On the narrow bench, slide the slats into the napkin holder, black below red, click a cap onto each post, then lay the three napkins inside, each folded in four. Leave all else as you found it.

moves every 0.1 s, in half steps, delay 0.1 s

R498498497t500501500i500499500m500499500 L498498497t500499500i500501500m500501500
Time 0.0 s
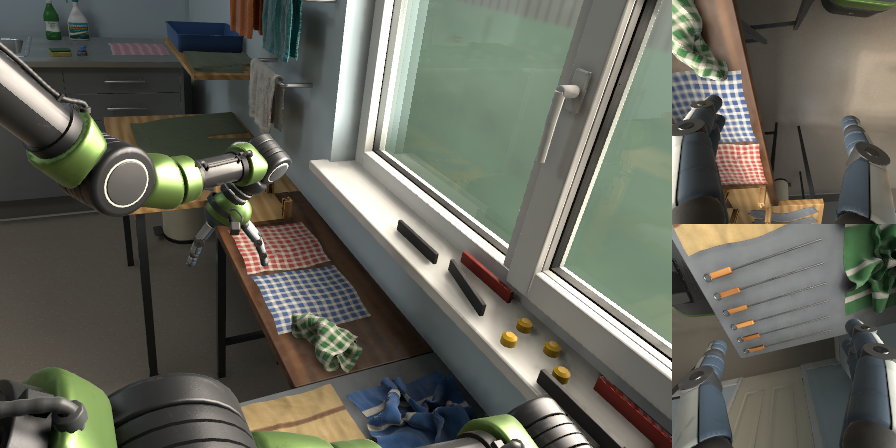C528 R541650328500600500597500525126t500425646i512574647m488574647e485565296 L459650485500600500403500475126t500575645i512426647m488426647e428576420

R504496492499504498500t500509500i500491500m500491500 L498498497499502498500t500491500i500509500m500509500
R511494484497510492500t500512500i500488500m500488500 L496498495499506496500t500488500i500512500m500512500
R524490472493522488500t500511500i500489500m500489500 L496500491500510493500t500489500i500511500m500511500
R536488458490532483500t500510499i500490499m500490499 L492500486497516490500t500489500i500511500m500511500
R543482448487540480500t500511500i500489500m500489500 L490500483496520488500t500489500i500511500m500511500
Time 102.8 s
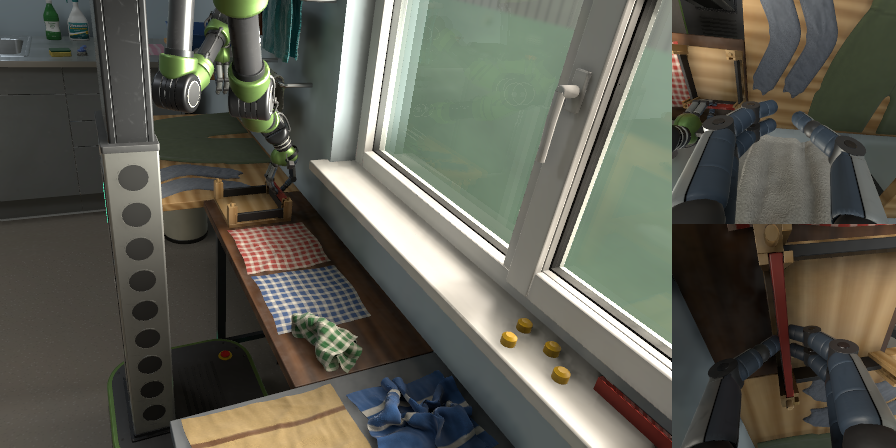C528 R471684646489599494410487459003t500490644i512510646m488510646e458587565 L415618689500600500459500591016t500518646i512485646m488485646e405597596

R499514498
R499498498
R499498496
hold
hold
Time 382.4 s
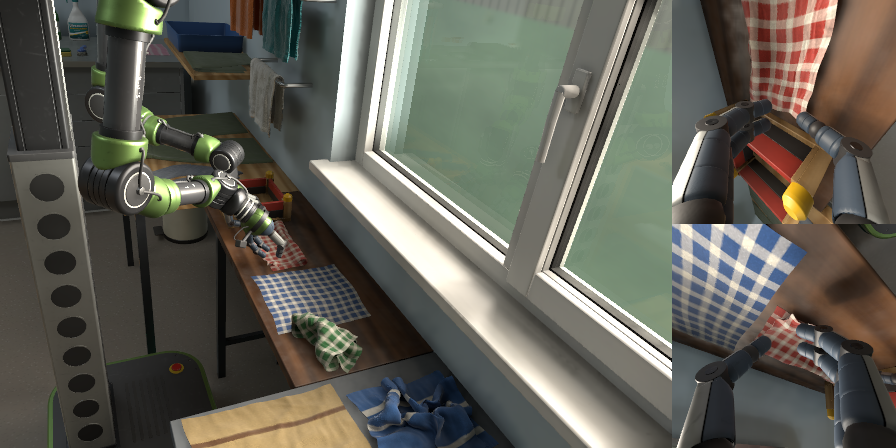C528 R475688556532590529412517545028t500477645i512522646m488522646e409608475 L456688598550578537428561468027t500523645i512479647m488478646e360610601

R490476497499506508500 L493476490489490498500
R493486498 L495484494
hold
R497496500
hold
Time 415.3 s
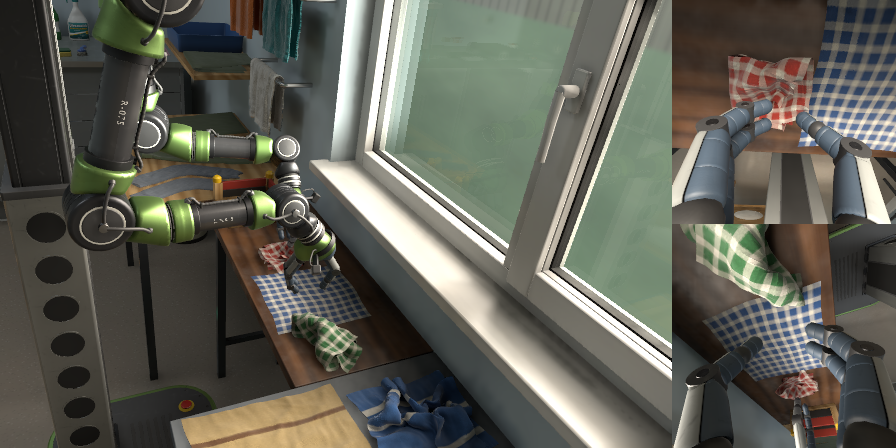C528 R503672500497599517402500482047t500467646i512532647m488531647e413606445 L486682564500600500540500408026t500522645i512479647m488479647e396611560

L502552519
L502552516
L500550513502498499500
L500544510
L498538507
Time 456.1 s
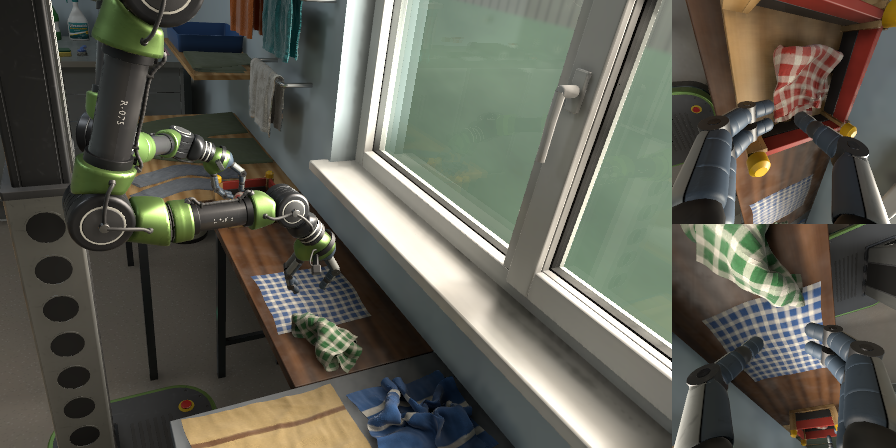C528 R503672500497599515402500480043t500469646i512530647m488529647e413607445 L440679625541590517583456534022t500520646i512481647m488481647e385606530

R522520519488484497500t500505500i500495500m500495500 L548476511492532529500
R522522519488484497500t500505500i500495500m500495500 L539472506492536526500
R520522517489486496500t500503499i500498499m500498499 L530470500495538524500
R519522516490486497500t500511497i500492498m500492498 L521468494497540520500
R516524515490488497500t500503499i500498499m500498499 L516468488499542518500
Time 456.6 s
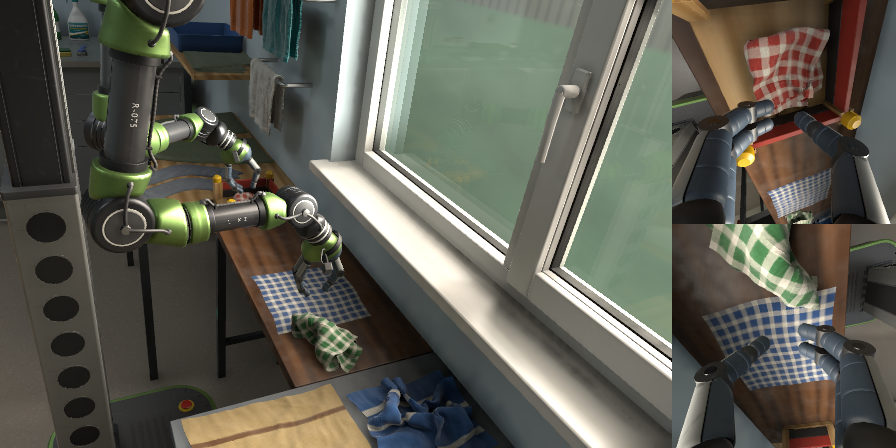C528 R507677503497600507404500471030t500476645i512523646m488523646e419608448 L448674626526596504595473515022t500520646i512481646m488481647e384609542

R518524514492488496500t500508498i500494499m500494499 L513466488499544516500
R516524515492490496500t500496502i500502502m500502502 L513466488499544516500
R515524514493490498500 L512468489499540516500
R514522512i500503501m500503501 L512472489501538514500
R512518509496494498500 L508476491501530512500
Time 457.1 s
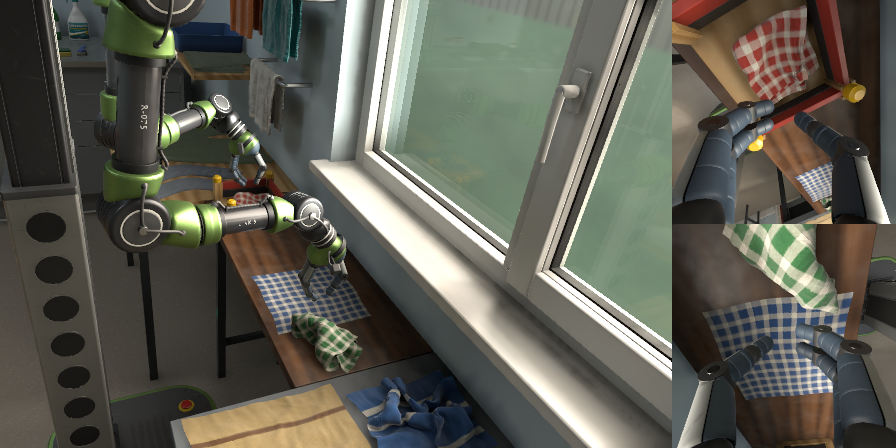C528 R511682506499600501407499464025t500479645i512521647m488521647e425610450 L451668624515599498598485487022t500520646i512481646m488481647e386610550

R506514505t500499500 L507480492502524509500
R504508502
hold
hold
L499498498500502500500
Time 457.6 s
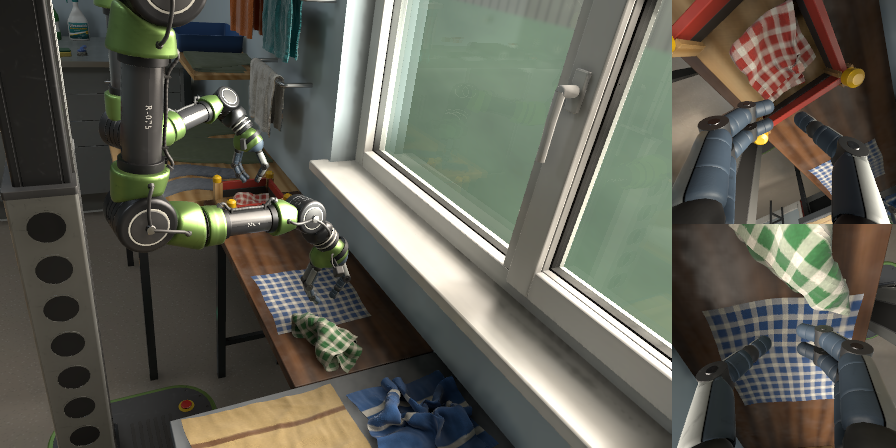C528 R512684507500600500408499462027t500477646i512522646m488522647e427610452 L452665623510599497596490474022t500520646i512481646m488481647e388611553

hold
hold
L504498492501508502500t500503500i500497500m500497500
L508498481501516502500
L518498467502530503500i500498500
L522498456502540506500
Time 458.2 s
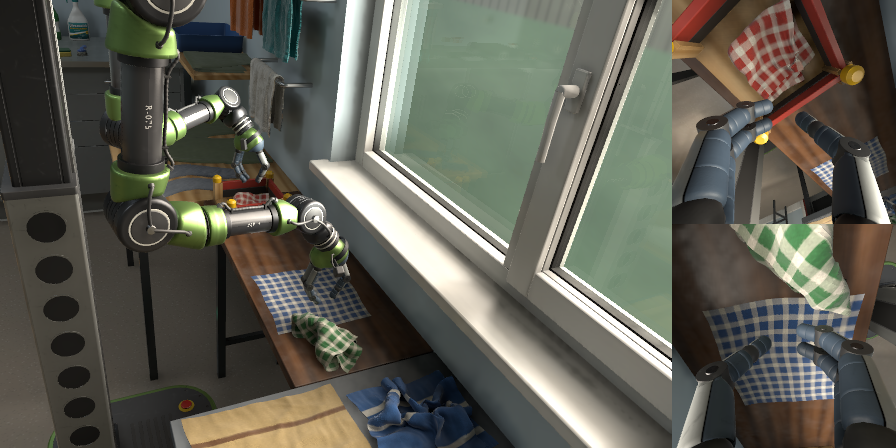C528 R512684507500600500408500462027t500477646i512522646m488522647e427610452 L452665622509600497595490471026t500522646i512479647m488479647e388611554

L526496448503546508500
L526496445503550508500
L528496444505550506500
L528496444505550506500
L527496442505550506500
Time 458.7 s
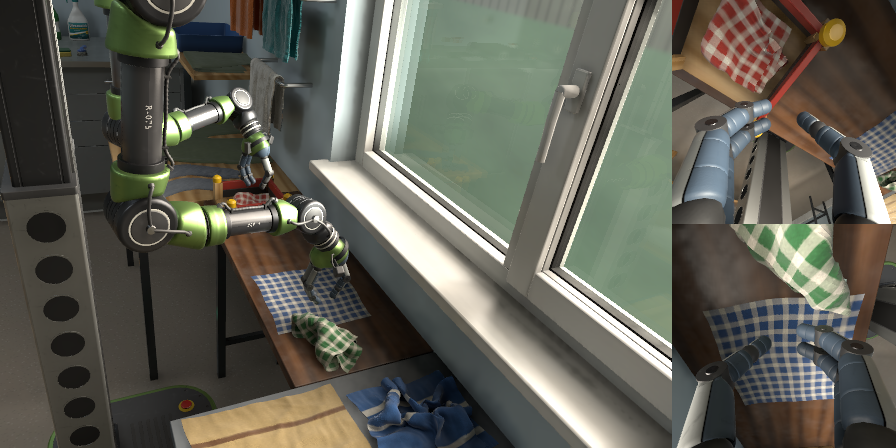C528 R512684507500600500408500462027t500477646i512522646m488522647e427610452 L457665613504600498583495444028t500523646i512478647m488478647e388611556

L528496444505550506500
L528498444506550505500
L528498444506550505500
L527498442506552505500
L527498442505552504500
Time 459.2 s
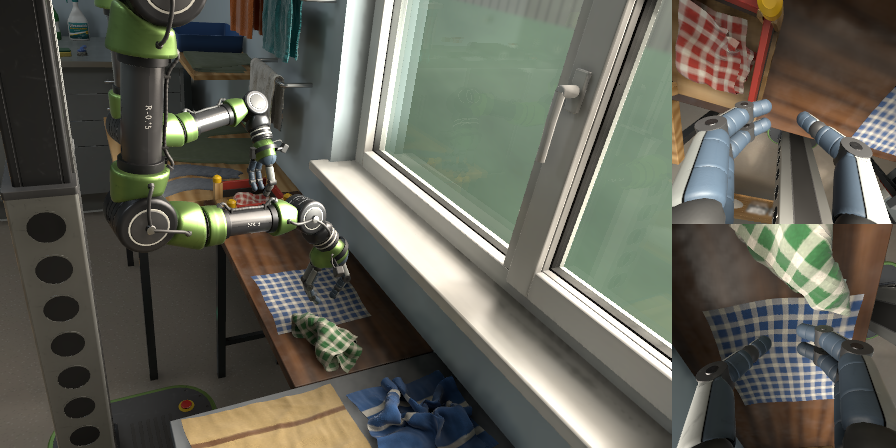C528 R512684507500600500408500462027t500477646i512522646m488522647e427610452 L463665602499600502559502419028t500523646i512478647m488478647e389611558

L528500444507550502500
L529502443507550502500
L529506443507550502500
L528508441510550503500
L528510441508550501500
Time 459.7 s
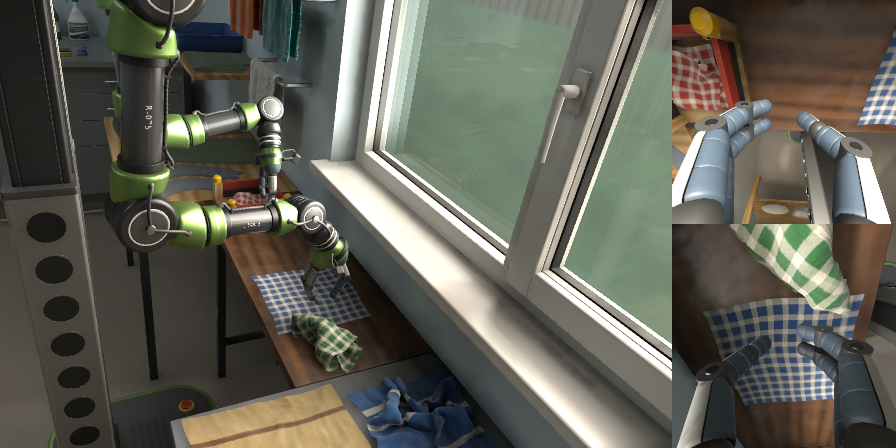C528 R512684507500600500408500462027t500477646i512522646m488522647e427610452 L469665591498600507528507404028t500523646i512478647m488478647e392611560

L530510440510550500500
L530512440510550500500
L530516440510550500500
L530518440509550498500
L530520440509550498500
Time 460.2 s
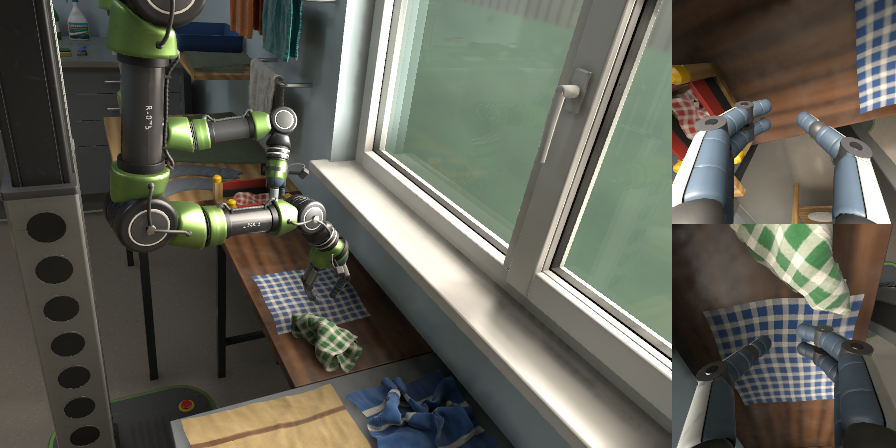C528 R512684507500600500408500462027t500477646i512522646m488522647e427610452 L475667580501599514494515401028t500523646i512478647m488478647e395611560

L530520440508550497500
L530520440508550497500
L530522440509550496500
L530522440509550496500
L533524440508552494500
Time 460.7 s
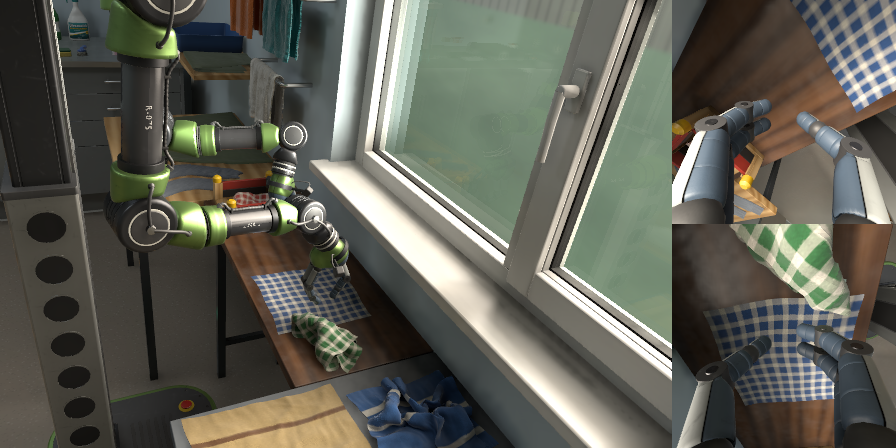C528 R512684507500600500408500462027t500477646i512522646m488522647e427610452 L482672569508598519461521410028t500523646i512478647m488478647e399610560

L531524442506552495500
L529528443505552496500
L529532443503550498500
L531538444500550497500
L530542447500550500500
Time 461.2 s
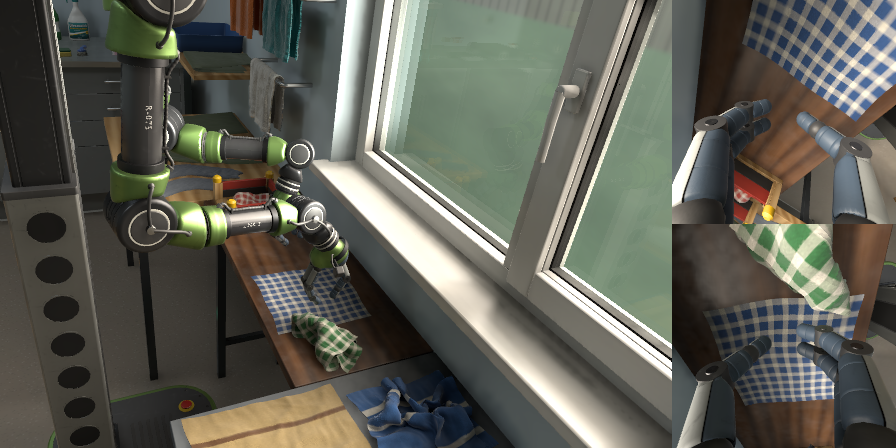C528 R512684507500600500408500462027t500477646i512522646m488522647e427610452 L489677557518597519434526430028t500523646i512478647m488478647e405610559

L528544454497548502500
L524546459495544506500
L519542468495536506500
L513536478495526506500
L508522487496516505500
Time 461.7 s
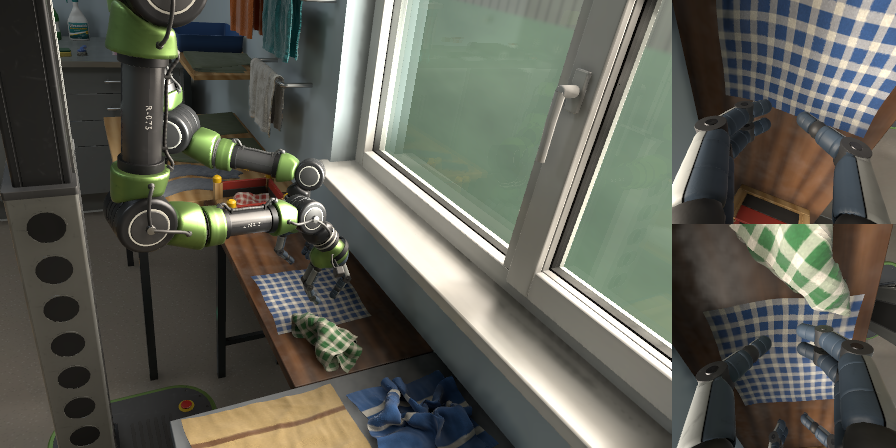C528 R512684507500600500408500462027t500477646i512522646m488522647e427610452 L495686548520597512415524453028t500523646i512478647m488478647e414608557

hold
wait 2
L498500501
hold
R498500501 L498500501
R498506501 L498504501500500503500
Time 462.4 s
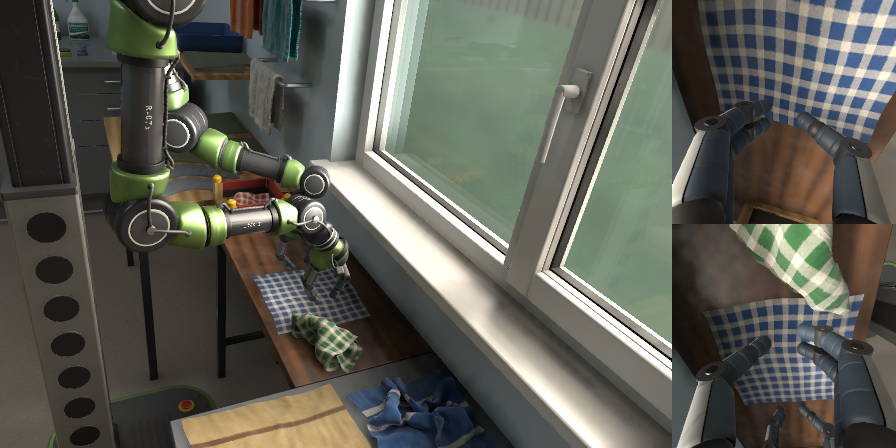C528 R512684507500600500408500462027t500477646i512522646m488522647e427610452 L496689547519598509411521459028t500523646i512478647m488478647e418607556

R498514501500498500500 L498508501498500507500
R498524501 L498516501496500511500
R501534502 L500520500494500515500
R500540503500498500500 L500524500492500516500
R500544503 L501526502490500517500
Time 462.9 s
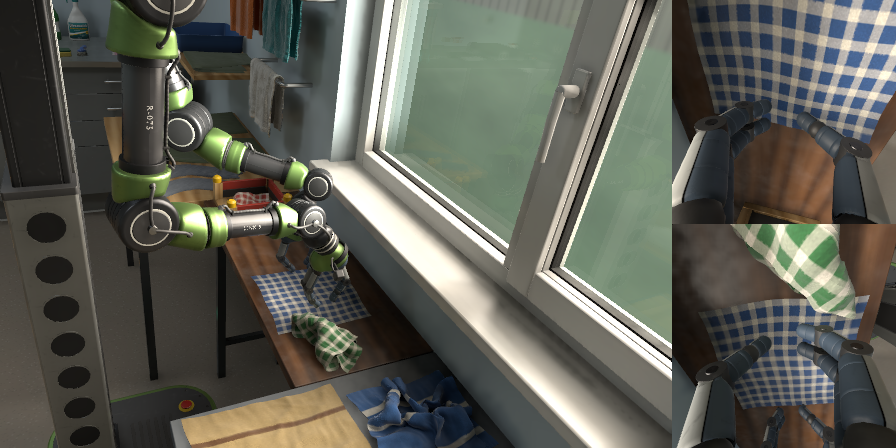C528 R512687507499600500408499461027t500477646i512522646m488522647e428610452 L496691547514599507410516459028t500523646i512478647m488478647e422605557

R500542503 L500526503492500516500
R500538503500498497500 L498522501492500516500
R498530501 L498518501495500514500
R498522501 L497512500496500511500
R498514501
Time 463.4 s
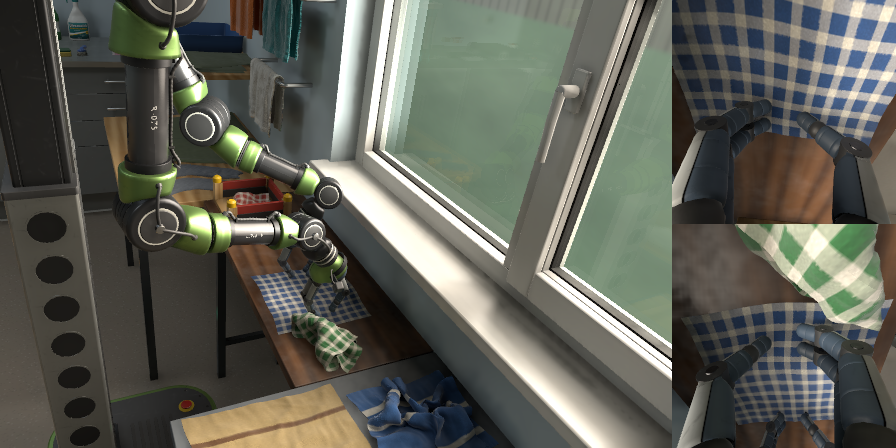C528 R513695508500600500408500460027t500477646i512522646m488522647e430610454 L496696547503600501409503458028t500523646i512478647m488478647e433601557

hold
L498500501
hold
hold
hold
hold
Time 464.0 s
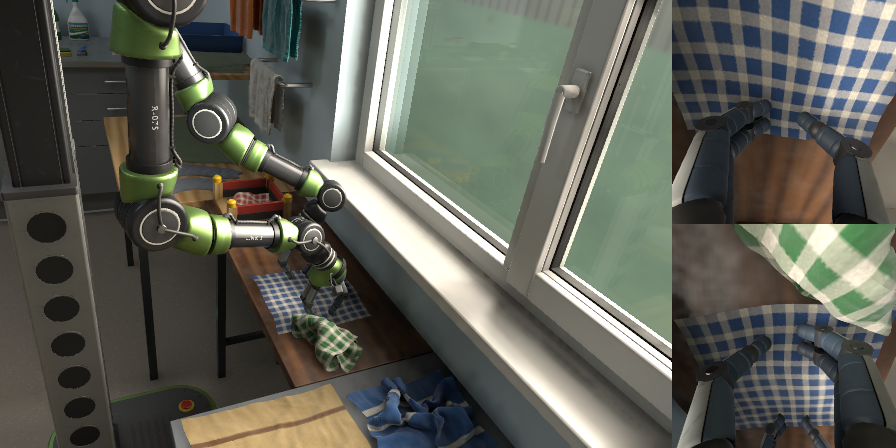C528 R513697508500600500408500460027t500477646i512522646m488522647e431610454 L496697547500600500409500458028t500523646i512478647m488478647e436599557

R499502498 L497502500
R497506500 L497506500
hold
R497504500
L497504500
hold
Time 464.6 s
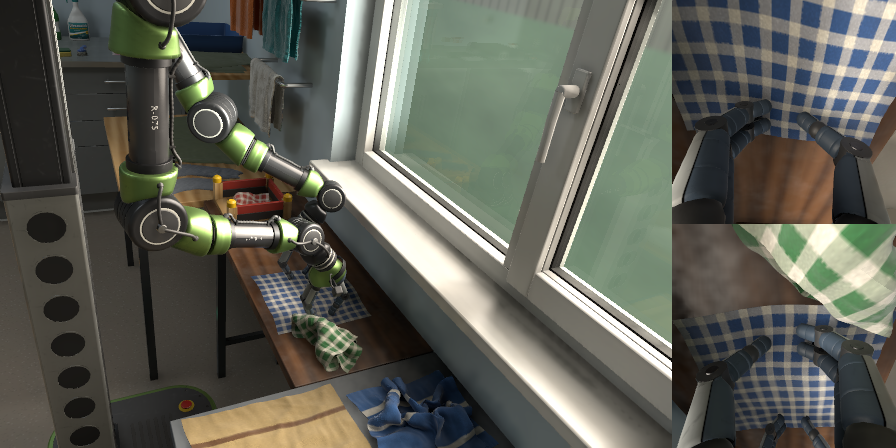C528 R513698508501600500409500460027t500477646i512522646m488521646e431610454 L496698547500600500409501458028t500523645i512478646m488478647e437599557

hold
Rm500501501
Lm500499500
hold
Rt500504500i500497501m500497501 Lt500496500i500504500m500504500
Rt500505500i500496500m500496500 Lt500495500
Rt500505500i500495500m500495500 Li500505500
Rt500505500i500495500m500495500 Lt500495500i500505500m500504500
Rt500505500i500496500m500496500 Lt500495500i500505500m500504500
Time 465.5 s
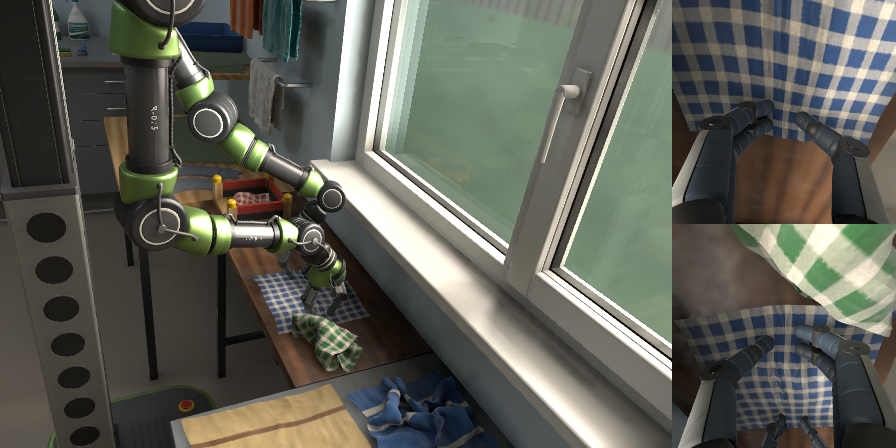C528 R513698508500600500409500460020t500481645i512519646m488519646e431610454 L496698547500600500409500459022t500520645i512482646m488481646e437599557

Rt500505500i500496500m500496500 L498502501t500495500i500505500m500504500
Rt500505500i500496500m500496500 Lt500495500i500505500m500504500
Rt500505500i500496500m500496500 Lt500495500i500505500m500504500
Rt500505500i500496500m500496500 Lt500495500i500505500m500504500
Rt500506500i500496500m500496500 Lt500495500i500505500m500504500
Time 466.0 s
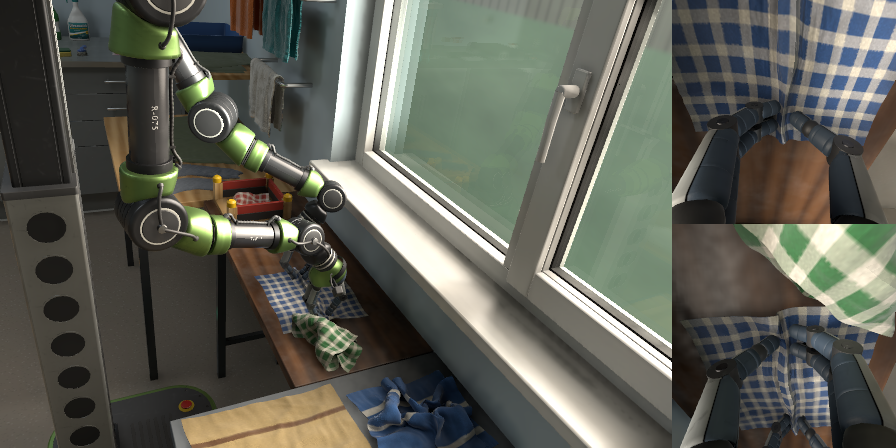C528 R513698508501600500408501460009t500487646i512513646m488513646e431611454 L496698547500600500409500459010t500514646i512488647m488487646e437599557

Rt500506500i500496500m500495500 L497504500t500495500i500505500m500504500
Rt500506500i500495500m500495500 Lt500495500i500505500m500504500
R496506498t500506500i500495500m500495500 Lt500495500i500505500m500504500
Rt500506499i500495500m500495500 Lt500494500i500505500m500504500
Rt500503499i500494500m500493500 L497504502t500494499i500506499m500505500
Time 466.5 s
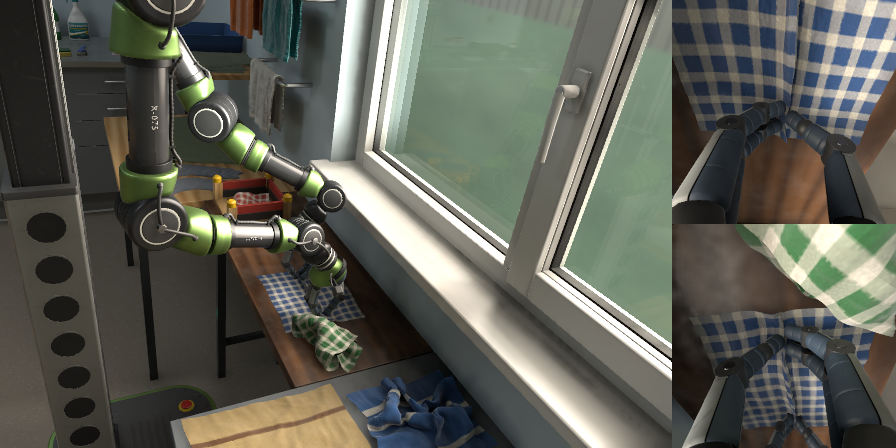C528 R513697508501600500409501460000t500492647i512508647m488509647e431610454 L496698547500600500409500458000t500509646i512494647m488492647e437599557

Ri500493499m500498499 L497504502t500498499i500502499m500505500
R496506498t500504499i500497499m500497499 Lm500506500
Rt500517492i500489494m500488494 L498504501t500491496i500508497m500505497
Rt500527484i500481489m500479489 Lt500479489i500517492m500513492
R496504498t500535476i500473484m500472484 Lt500469481i500524487m500521487
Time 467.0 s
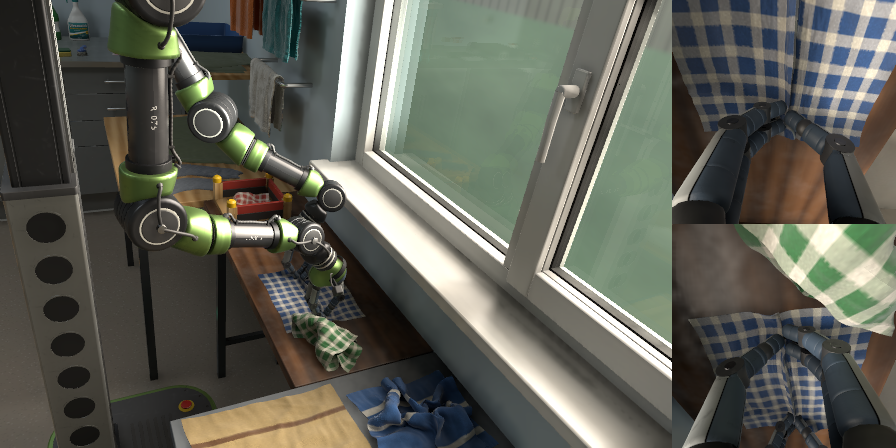C528 R513697508501600500408501460000t500492647i512507648m488508648e431611454 L496698547500600500409500459000t500509646i512495647m488496647e437599557

Ri500474485 Lt500467478i500526484m500524485
Li500526485
Rt500531478 L494504502t500469479m500523487
R498504497t500530479m500475486
hold
R499506496
L494506505
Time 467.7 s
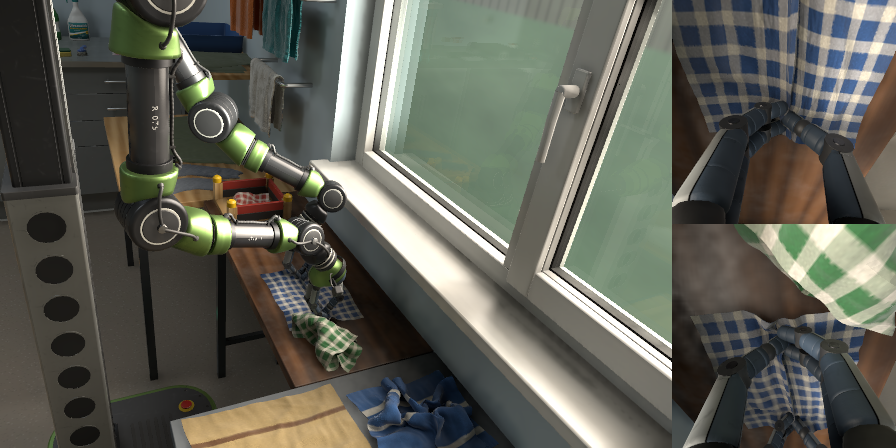C528 R513698508501600500409501460000t500496645i512502645m488506646e431610454 L496698546501600500409501458000t500506645i512496647m488497646e437599557

hold
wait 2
R498496497499500498500 L492498503503500498500
R497484500502500496500 L491486504506500491500
R495468504503500490500 L489470506510500483500
R493450508505500486500 L487452510514500475500
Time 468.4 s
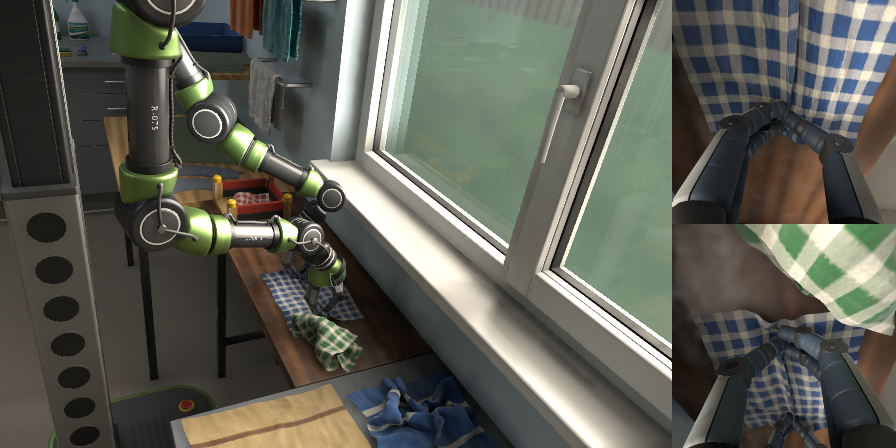C528 R513697509501600501409501460000t500496645i512502645m488506646e431611454 L496697546502600501409502458000t500506645i512496647m488497646e435600557

R492438513505500484500 L485438514516500471500
R490430520507500482500 L482432519516500468500
R489428526507500482500 L481428524516500468500
R488426531507500482500 L481428532514500469500m500522487
R485428536508500484500 L480428537514498472500
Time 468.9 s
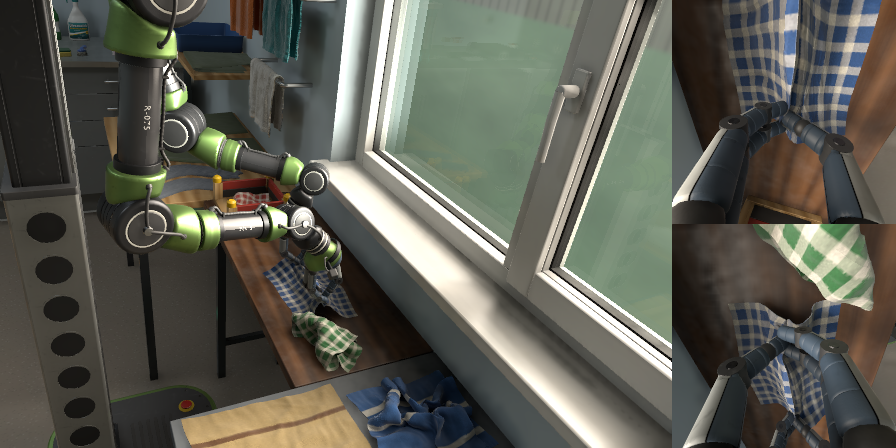C528 R512686512511599505409512460000t500496645i512502645m488506646e426610449 L495686549521597510411523460000t500506645i512496647m488497646e415608557

R484428542506500485500 L481428544512498473500
R480432547506500485500 L477432550512498476500
R480436553506500485500 L477438555510500480500
R479444558506500485500 L476446561510500483500
R479452566506500485500 L478454567508500487500
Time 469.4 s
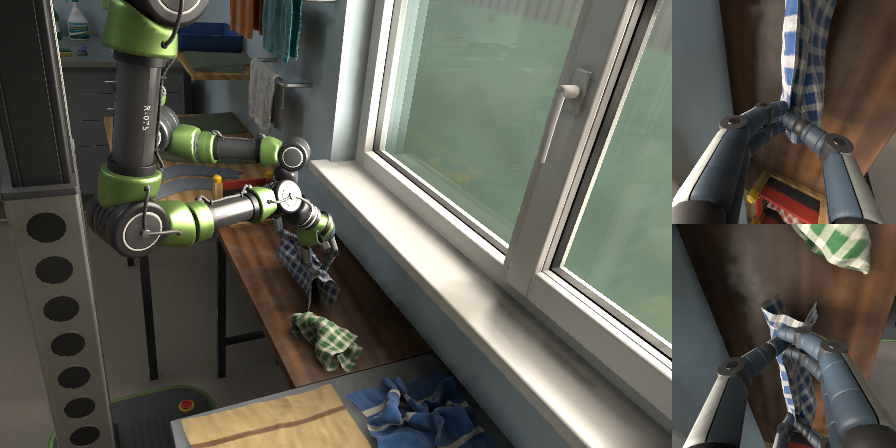C528 R509673520521597509411523460000t500497645i512501645m488506646e425609445 L492673557537591517417541462000t500506645i512496647m488497646e399610559

R480460570506500488500 L478462574507500490500
R481468574 L479470578504500492500
R481476577502500493500 L477478580504500495500
R479482578 L479482581504500495500
R480488580502500496500i500480488 L479488581
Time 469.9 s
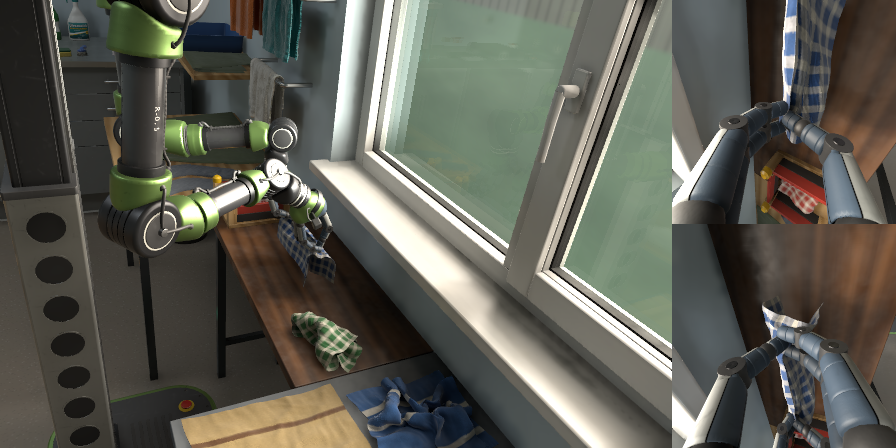C528 R505665534528595512413531461000t500497645i512501645m488506646e430610447 L488665571544588520420548464000t500506645i512496647m488497646e392611559

R480490580502502496500 L477492582
R480496580502502496500 L480496583
R480498580502500496500 L480498583501500502500
R481500582502500496500 L480500583
R483500580502500496500 L481500582500498503500
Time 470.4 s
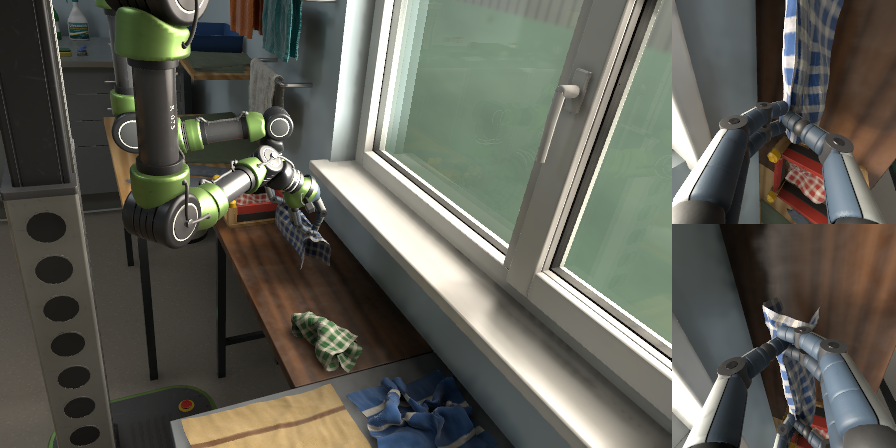C528 R502664550531594513414534462000t500497645i512501645m488506646e436611456 L484664587545587521421550464000t500506645i512496647m488497646e390611559

R484500575502500496500 L482500579
R483500568 L484500572
R485500556 L486500558501500502500
R488500541500500497500 L489500546
R494498525 L493498528
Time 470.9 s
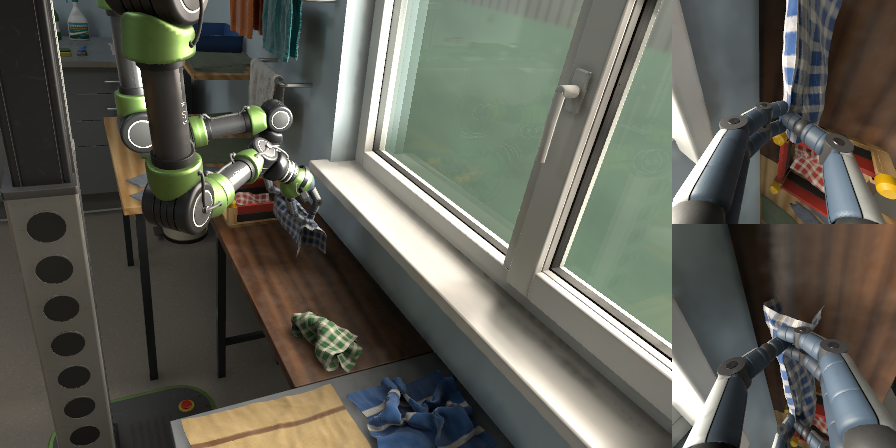C528 R498664565533593514415536462000t500497645i512501645m488506646e440610468 L481664602544587520421548463000t500506645i512496647m488497646e393611560

hold
L498498504
hold
hold
hold
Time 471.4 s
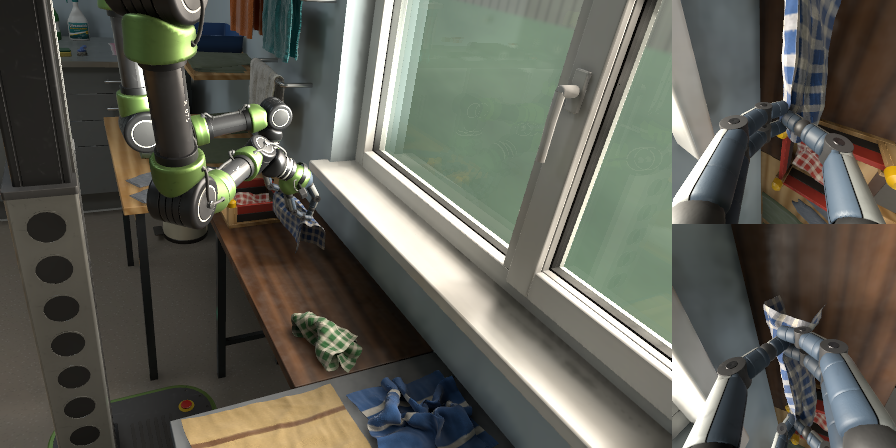C528 R498664569534593515415537462000t500497645i512501645m488506646e441610471 L480664606544588521420548464000t500506645i512496647m488497646e393611560

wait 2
R499500496 L499500498
R499506496 L500506497500500500500
R496516495 L498516494
R494528495502502499500 L494528492
R488536494 L492538489
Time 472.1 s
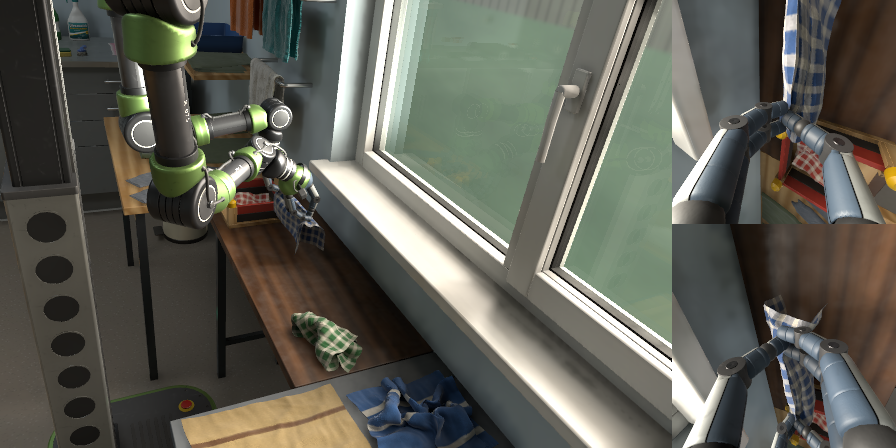C528 R497665569534593515415537462000t500497645i512501645m488506646e441610471 L480665606543588520420548464000t500506645i512496647m488497646e394611560

R481542492503502498500 L485544486
R476544488502500496500 L481544484500500497500
R471544484504500495500 L475544484
R470542483502500493500 L471542482
R467538482504500492500 L470538483
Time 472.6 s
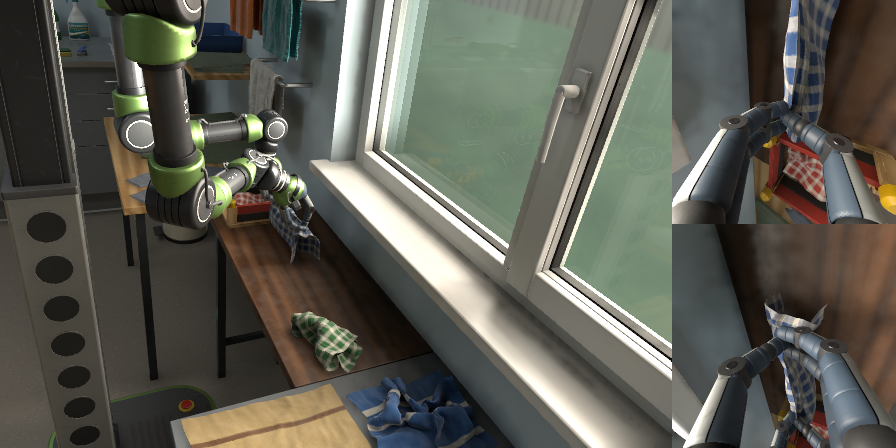C528 R494673567536592516416539463000t500497645i512501645m488506646e440610470 L477673604544587520421548463000t500506645i512497647m488497646e390611559

R465538484504500492500 L467538482502500499500
R465536484504500492500 L464536482
R464536482502500493500 L462536483500500497500
R464534482502500493500 L462534483500500497500
R461534482502500493500 L462534483
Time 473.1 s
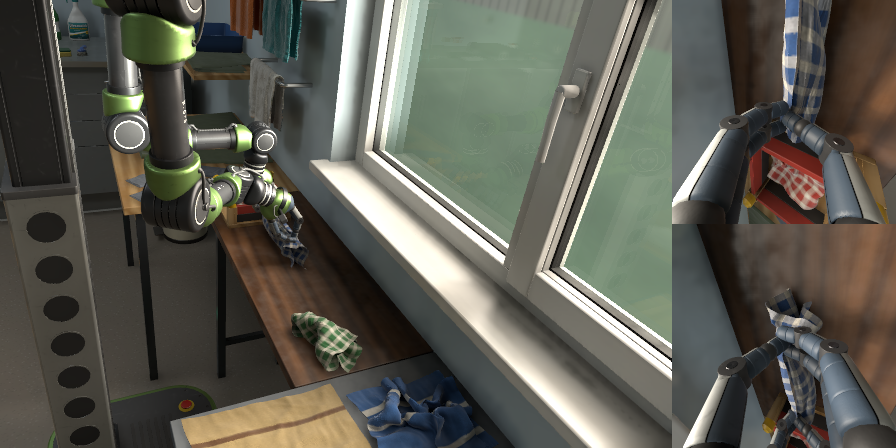C528 R488681564541590518418544464000t500497644i512501645m488506646e439610467 L471681600545587521421549464000t500506645i512497647m488497646e384611556

R461534482504500492500 L461534482502500496500
R461534482 L461532482
R461534482504500495500 L461534482
R462534483504500495500 L464532482503500498500
R464532482502500493500 L464530482
